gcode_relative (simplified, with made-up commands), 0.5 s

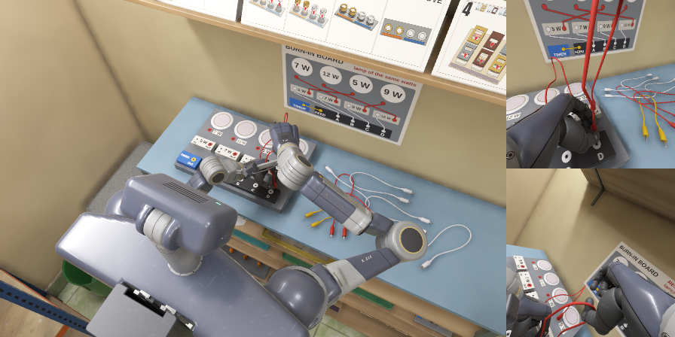R 490 42 281, 36 28 -89, 71 53 45, 6, tips 17 32 106, 18 62 108, 6 44 75, -10 40 66, -21 39 59. L 467 53 77, 3 -56 -83, -100 3 -5, 10, tips 15 -33 124, 24 -57 126, 6 -59 126, -10 -40 67, -21 -39 60. Base. Camera -107 -304 1202, 44 33 -83, 48 -87 -9

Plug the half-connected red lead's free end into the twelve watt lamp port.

T1 G91 G1 X0.0 Y0.0 Z0.0 A0.0 B0.0 C0.0 S6.4
T2 G91 G1 X0.0 Y0.0 Z0.0 A0.0 B0.0 C0.0 S0.0
T2 M100 (thumb) 0.8 -8.6 -2.9
T2 M100 (index) -1.4 5.3 -1.1
T2 M100 (middle) 0.1 3.5 -1.7
T2 M100 (ring) 0.1 -0.6 -1.5
T2 M100 (little) -0.3 0.0 -1.0
